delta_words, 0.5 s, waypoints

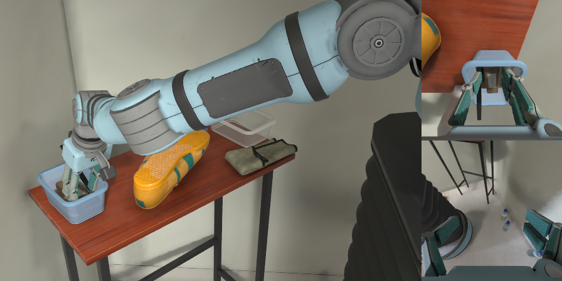R 728 632 854, -71 63 33, 45 4 89, 120. L -269 596 804, -27 93 23, -72 -4 -70, 40. Camera 660, 0 51 86, 100 0 0

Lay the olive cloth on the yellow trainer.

R right 0 open 1 L right 62 up 56 away 24 tipnear 1 ccw 13 tipright 8 open 3
